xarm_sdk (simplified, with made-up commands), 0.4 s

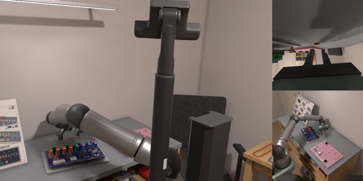R 609 -7 37, -30 -83 -47, 94 -34 0, 27. Base. Camera -530 623 625, 75 -61 -25, -62 -78 4
arm.set_servo_cartesian([609.5, -6.8, 37.2, -179.5, 61.9, 70.5])
arm.set_gripper_position(208)
base.move(0.0, 0.0, 0.0)

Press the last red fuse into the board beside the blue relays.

arm.set_servo_cartesian([608.4, -7.8, 26.3, -179.6, 61.9, 70.4])
base.move(0.0, -0.2, 0.0)
